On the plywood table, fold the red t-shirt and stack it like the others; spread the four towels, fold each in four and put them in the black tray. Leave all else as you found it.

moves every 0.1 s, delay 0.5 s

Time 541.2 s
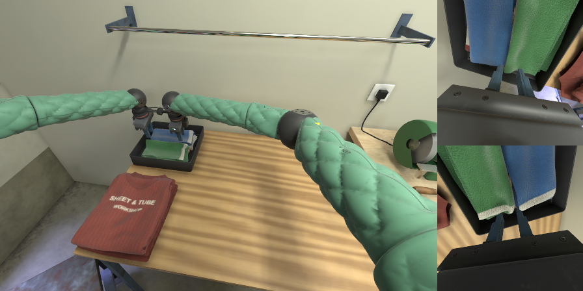C542 R456658442503599517515483597028e559586362 L416658448502598517486517403031e353564333 E500541

R503474489505500500522 L501475491504500499519
R507469485506500499500e510487503 L501469487506500499500
R508471482505500499532e510487503 L500471484506500499529
R510472482505500499500 L500472484505500499500e489492489
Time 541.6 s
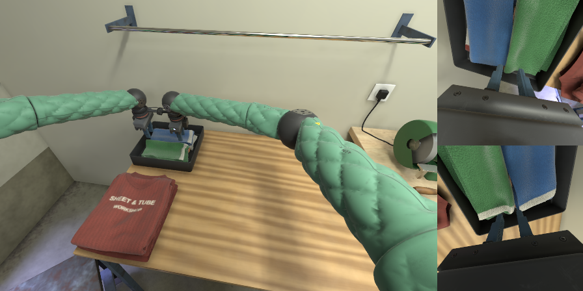C542 R456657442503599517515483597028e560586362 L416657448502598517486517403031e353564333 E500541

R512474481505500499508 L499473484505500499508
R515475479504500499500 L498474481504501499500
R518478476503500500508 L498476477503500500508
R521476473503500500500 L497473473503500500500
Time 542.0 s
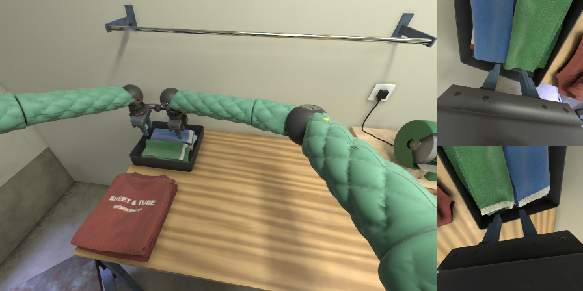C542 R458646437504597525514475596060e568579363 L416646443503597525486525404060e346559326 E500541

R526477470503500499508 L496472469503500499508
R529477468503500499500 L495473466503500499500
R532478467503500500508 L494475465503500500508
R534480466502500500500 L494477466503500500500e486493478
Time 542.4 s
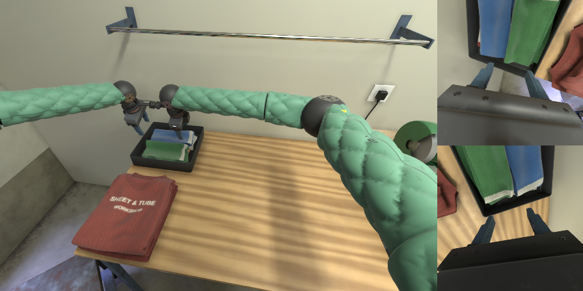C542 R463638429505595531514469594076e579574363 L414638437505595530486531406076e338556318 E500541

R535482467502500499508e533492492 L495479468502500499508
R534483470503500499500 L495480470502500499500
R534482471 L495482472503500500500
R533485472501500499500 L496485474
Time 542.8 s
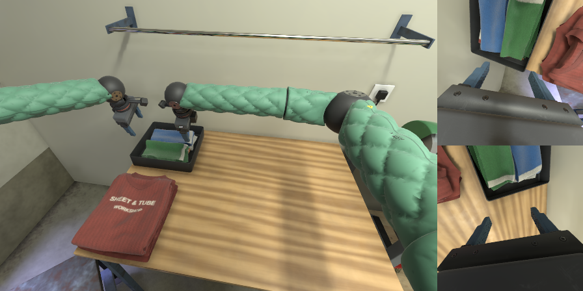C542 R474628417505593536514464592092e595570361 L412627424505593535486536408092e328553306 E500541

R532485475501500499505 L497487477501500500505
R533486476 L497488479
R534486476e530494486 L496489479
R534487477e531492485 L497489481e495499490
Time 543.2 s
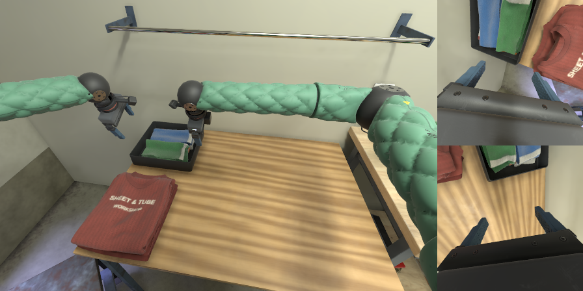C541 R488620404505591540513459590100e611565357 L409617411506592539487540409100e321550294 E500541

R534488477500500500505 L497490482500500500505e496498491
R535489478 L497492483501500500500e495498489
R532491480501500500500 L498494485
R521494487 L499496491
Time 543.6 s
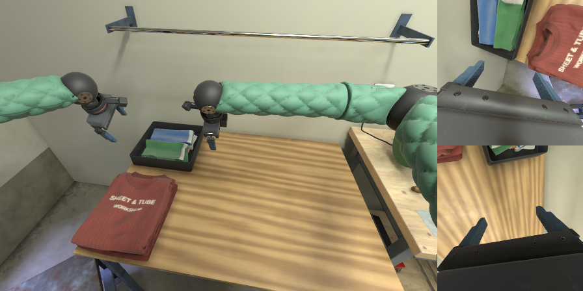C541 R502614393506591541513458590105e626562351 L407612401506591541486541410105e317550286 E500541

L500497496
L500500499
hold
hold
